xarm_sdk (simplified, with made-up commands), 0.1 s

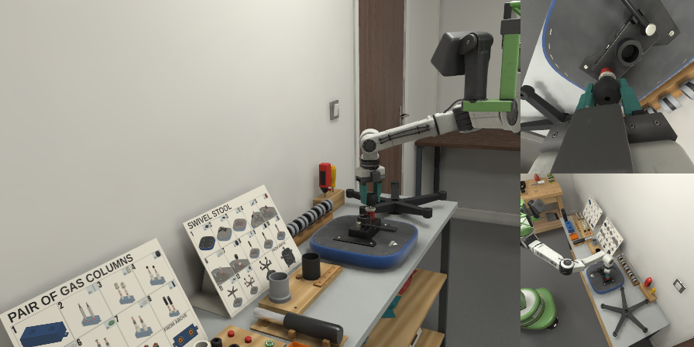R 851 -317 168, 0 0 -100, 66 75 0, 45. Base. Camera 291 1295 729, 52 -81 -25, -85 -53 -6
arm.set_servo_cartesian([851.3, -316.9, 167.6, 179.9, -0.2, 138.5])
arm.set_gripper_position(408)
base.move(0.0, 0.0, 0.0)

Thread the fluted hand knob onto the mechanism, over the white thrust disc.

arm.set_servo_cartesian([852.5, -317.1, 166.2, 179.9, -0.2, 138.5])
arm.set_gripper_position(321)
base.move(-0.1, 0.1, 0.0)
